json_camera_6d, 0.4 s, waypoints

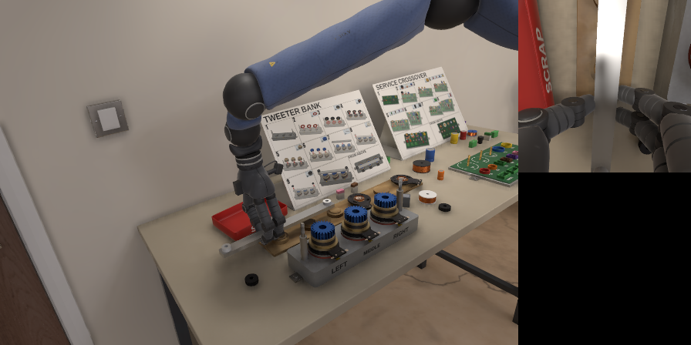R 13 145 841, 18 91 38, 51 24 -82, 21, tips 0 -22 175, 15 22 178, -15 22 177. Base. Camera 1382, -11 -91 -40
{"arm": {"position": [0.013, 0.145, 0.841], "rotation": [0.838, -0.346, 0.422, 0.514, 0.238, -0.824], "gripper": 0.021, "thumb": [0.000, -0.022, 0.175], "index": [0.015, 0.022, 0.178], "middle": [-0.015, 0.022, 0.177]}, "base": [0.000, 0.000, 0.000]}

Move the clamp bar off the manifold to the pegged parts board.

{"arm": {"position": [0.015, 0.158, 0.847], "rotation": [0.844, -0.327, 0.424, 0.511, 0.252, -0.822], "gripper": 0.006, "thumb": [0.000, 0.011, 0.158], "index": [0.015, -0.009, 0.164], "middle": [-0.015, -0.008, 0.164]}, "base": [0.000, 0.000, 0.000]}
